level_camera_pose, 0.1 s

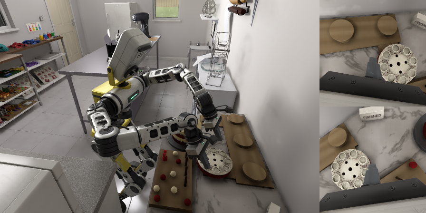R 188 573 467, 41 87 -26, -53 0 -85, 0. L 286 572 625, 41 88 -25, -52 0 -86, 0. Base. Camera 676, 0 53 85, 100 0 0
R547643367541587474447500415000 L572643406541588475448500414000 B500500500

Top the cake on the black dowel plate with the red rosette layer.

R548644364540588475447500415000 L573644403540588476448500414001
